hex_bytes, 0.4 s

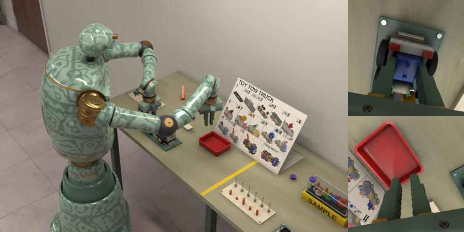R 158 1259 1697, 0 100 -1, -95 0 -33, 14. L -124 1352 1848, 1 100 0, 78 -1 63, 29. Base. Camera 1410, 0 58 81, 100 0 0

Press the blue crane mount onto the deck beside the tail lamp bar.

800800800800800800DE77FC7FF88D800800800FFF800800800
